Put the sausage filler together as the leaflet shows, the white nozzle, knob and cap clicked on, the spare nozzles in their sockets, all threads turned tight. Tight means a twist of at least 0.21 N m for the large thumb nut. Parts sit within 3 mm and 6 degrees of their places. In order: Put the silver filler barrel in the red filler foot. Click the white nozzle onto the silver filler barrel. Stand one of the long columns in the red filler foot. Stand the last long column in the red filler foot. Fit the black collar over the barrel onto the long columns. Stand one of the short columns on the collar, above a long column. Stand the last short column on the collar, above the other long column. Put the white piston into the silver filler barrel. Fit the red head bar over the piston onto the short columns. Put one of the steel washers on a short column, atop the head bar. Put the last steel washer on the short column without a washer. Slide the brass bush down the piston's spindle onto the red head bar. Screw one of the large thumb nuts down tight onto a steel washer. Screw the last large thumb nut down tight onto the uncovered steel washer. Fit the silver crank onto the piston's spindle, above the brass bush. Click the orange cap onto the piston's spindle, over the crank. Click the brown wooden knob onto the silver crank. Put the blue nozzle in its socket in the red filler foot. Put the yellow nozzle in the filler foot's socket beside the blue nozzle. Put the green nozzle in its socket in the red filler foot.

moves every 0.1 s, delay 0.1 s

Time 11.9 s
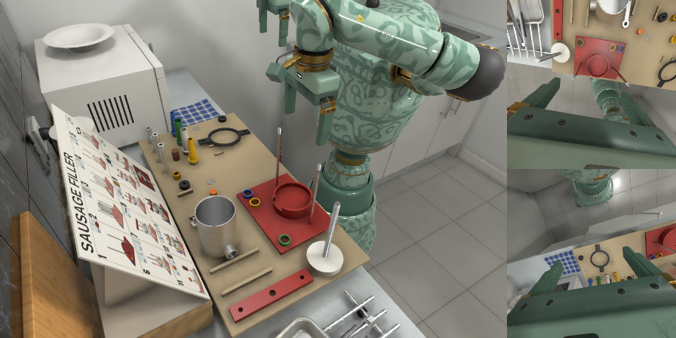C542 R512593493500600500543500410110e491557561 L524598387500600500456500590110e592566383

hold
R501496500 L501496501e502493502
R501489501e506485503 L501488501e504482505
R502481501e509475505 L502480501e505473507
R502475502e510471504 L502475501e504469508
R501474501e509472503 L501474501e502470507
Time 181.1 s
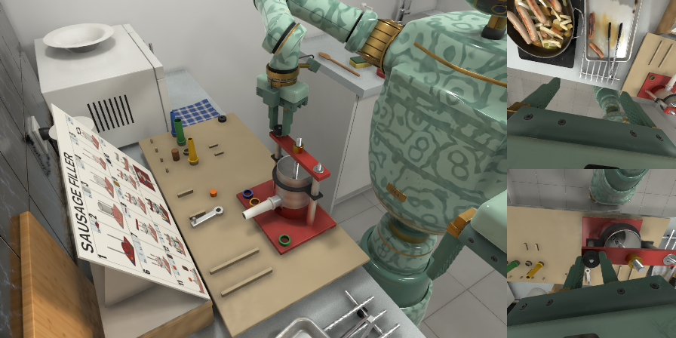C542 R513617411500600500572500431028e511557484 L557584284500600500450500587110e626547288

R501499500500532500500
R501499500500544500500
R501499500500551500500
R501499500500554500500
R500500500500554500500
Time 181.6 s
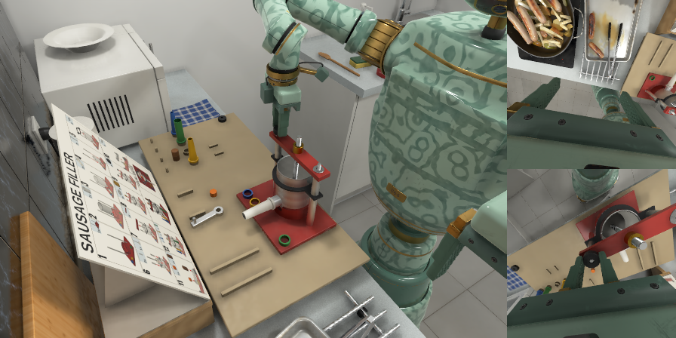C542 R513617411500600500517500401028e511559484 L557584284500600500450500587110e626547288

R501500500500554500500
R501500500500554499500
R501500500500555499500e499502499
R501500500500555500500
R501500500500554500500
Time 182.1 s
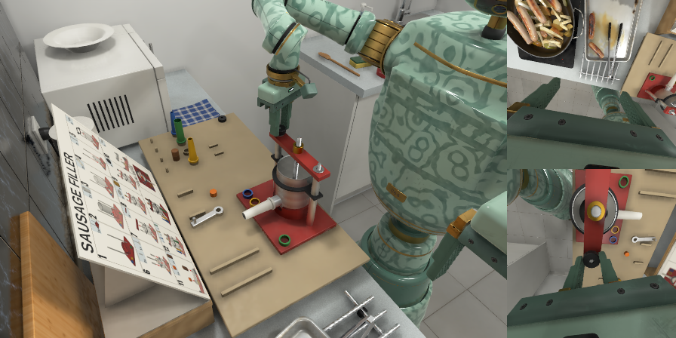C542 R513617411500600500425500434028e510561484 L556584284500600500450500587110e626546288

R501500500500554500500
R501500500500554499500
R501500500500554499500
R501500500500555499500
R501500500500555499500
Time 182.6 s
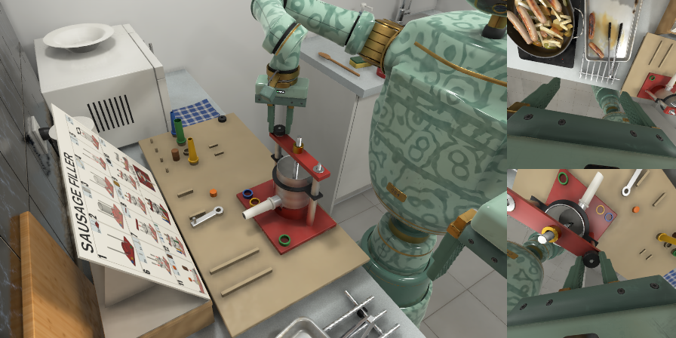C542 R513617411500600500407500538028e509564484 L557584284500600500450500587110e626546288

R501500500500554500500
R501500500500554500500
R501500500500555500500e499503499
R501500500500554500500
R501500500500554500500
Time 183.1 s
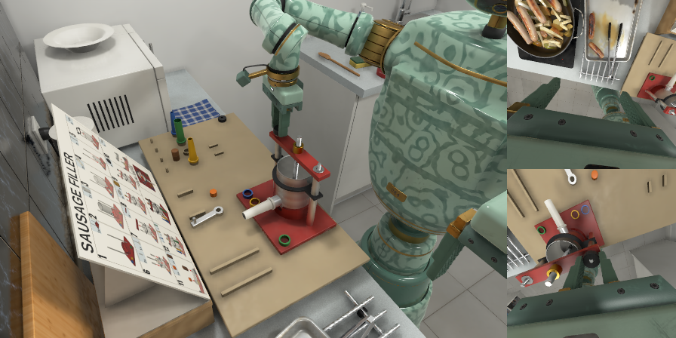C542 R513618411500600500473500596028e508567484 L556584284500600500450500587110e626546288

R501500500500555500500
R501500500499554500500
R501500500499555500500
R501500500500554500500
R501500500500554500500
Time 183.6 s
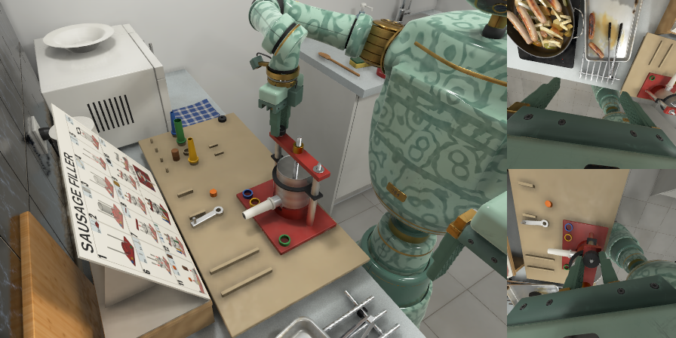C542 R513618411500600500575500566028e507571483 L557584284500600500450500587110e626546288

R501500500500554500500
R501500500500551500500
R501500500500543500500
R501500500500531500500
R501500500500515500500
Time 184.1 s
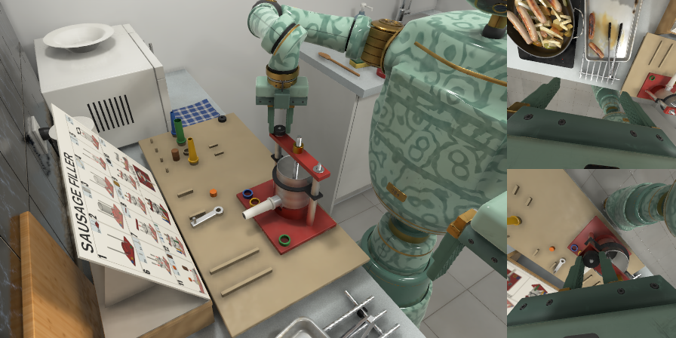C542 R514618411501600500599499489028e506575483 L557584284500600500450500587110e626546288

hold
hold
R500499500500500501510
hold
R501500500500500500500
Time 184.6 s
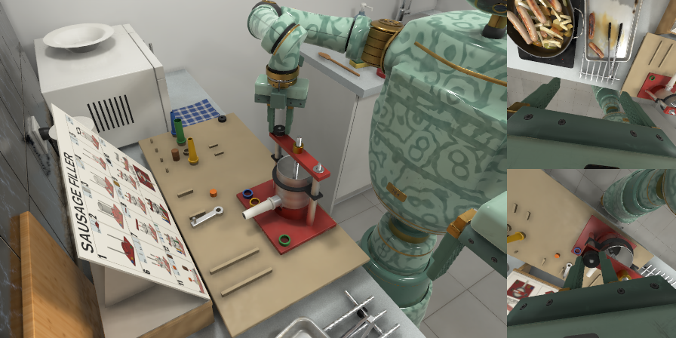C542 R513618411500600500597500476033e506576483 L557584284500600500450500587110e626546288

R501500500
R500500500500499500500
R500499500500489500500e501494501 Le500501500
R500499500500476500500
R501499500500462500500
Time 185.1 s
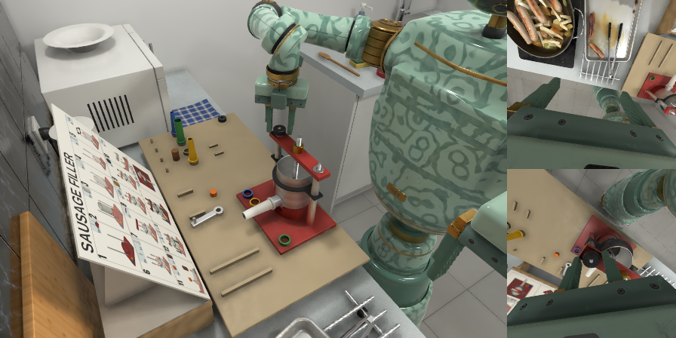C542 R514618411500600500599500487038e507574483 L557584284500600500450500587110e626547288

R501500501499452500500
R500500501500447500500
R500499500500445500500
R501499500500446500500
R501500500499446500500
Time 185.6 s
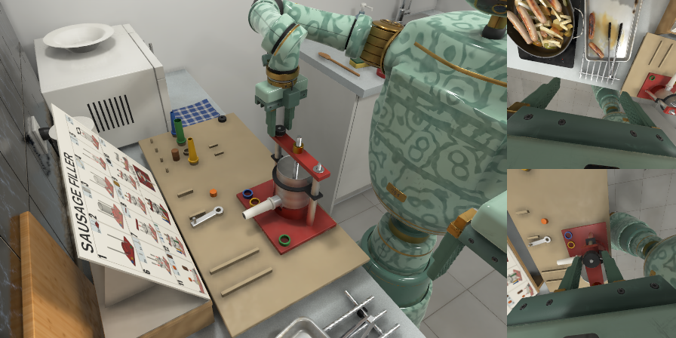C542 R513618411500600500571500571038e507570483 L557584284500600500450500587110e626547288

R500500501500445500500
R500499501500446501500
R501499500500446500500
R500499500499446500500
R500500500499446500500
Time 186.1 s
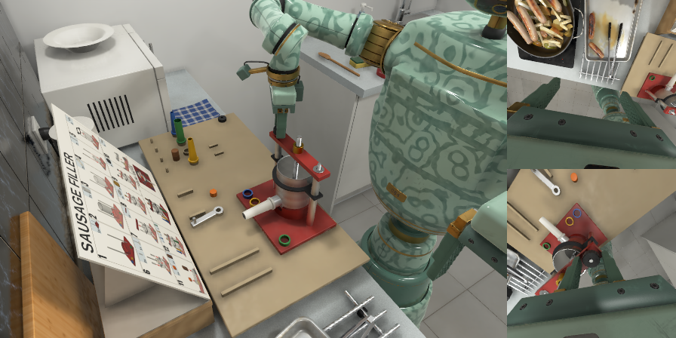C542 R514618411500600500477500597038e508567484 L557584284500600500450500587110e626547288

R500500500500446500500e502491500
R500500500500446500500
R501499500500446500500
R501499501500446501500
R500499500499445500500
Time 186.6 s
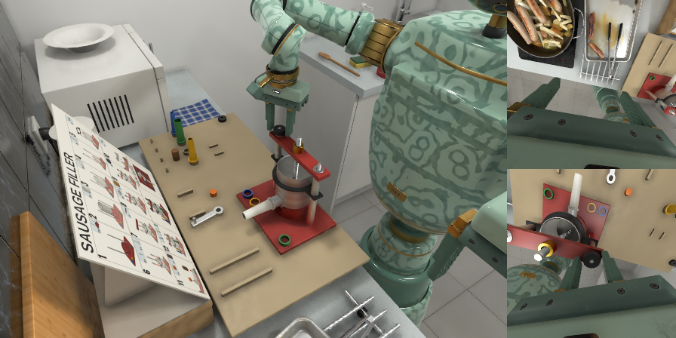C542 R513618411500600500405500532038e509563484 L557584284500600500450500587110e626546288

R500500500500446500500
R501500501500446500500
R501499500500446500500
R500499500500446500500
R500500500500446500500
